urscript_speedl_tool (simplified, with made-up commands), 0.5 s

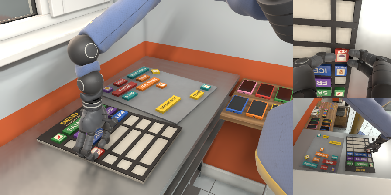R -171 636 758, -2 100 -1, -47 -2 -88, 32, tips 0 -29 159, 15 26 160, -15 26 160. Base. Camera 661, 0 49 87, 100 0 0

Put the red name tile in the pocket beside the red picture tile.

speedl(in_tool([-0.008, -0.023, -0.048, 0.00, 0.01, -0.07]), a=5)
rq_move(190)
set_thumb([0.000, -0.009, 0.001])
set_index([0.000, 0.010, 0.001])
set_middle([0.000, 0.010, 0.001])
set_base([0.000, 0.000, 0.000])
